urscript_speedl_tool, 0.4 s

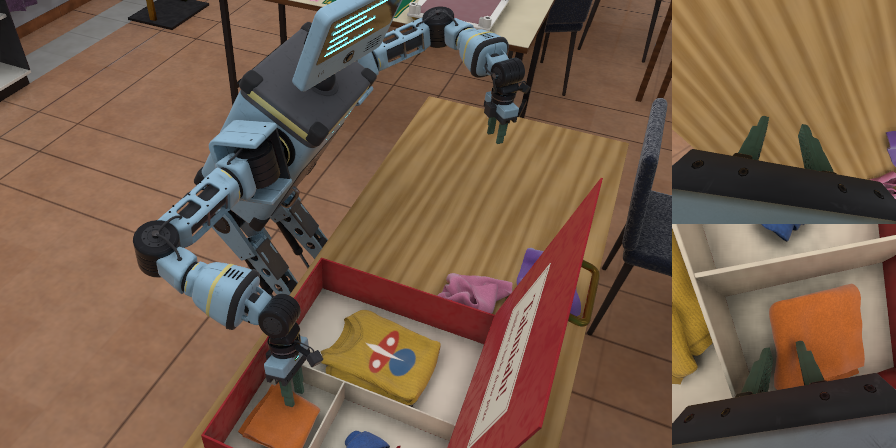R -92 1217 784, 11 96 -27, -43 -20 -88, 34. L 478 1084 1592, 1 100 0, 33 0 -94, 43. Base. Camera 2056, 0 67 74, 100 0 0

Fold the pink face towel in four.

speedl(in_tool([0.006, -0.001, -0.034, 0.00, 0.00, 0.00]), a=5) # right
rq_move(177) # right
speedl(in_tool([0.000, 0.000, 0.000, 0.00, 0.00, 0.00]), a=5) # left
rq_move(156) # left
set_base([0.000, 0.000, 0.000])
